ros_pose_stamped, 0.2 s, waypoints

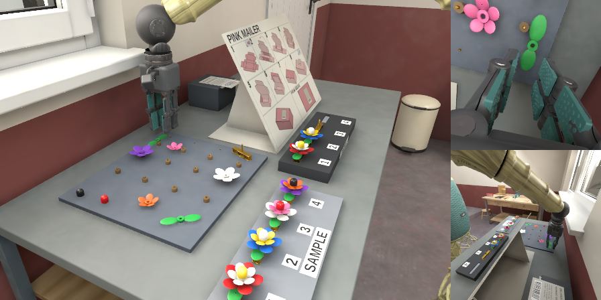R 869 -239 50, 0 1 -100, 95 -33 0, 27. Base. Camera 594 529 404, 13 -87 -48, -99 -16 1
pose: {position: {x: 0.8694, y: -0.2390, z: 0.0497}, orientation: {x: -0.814, y: -0.581, z: -0.001, w: 0.003}}
gripper: {position: 0.0267}
base: {forward: 0.0000, left: 0.0000, turn_left: 0.000}

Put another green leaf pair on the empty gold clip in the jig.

pose: {position: {x: 0.8697, y: -0.2394, z: 0.0333}, orientation: {x: -0.814, y: -0.580, z: -0.001, w: 0.002}}
base: {forward: -0.0001, left: 0.0000, turn_left: 0.000}
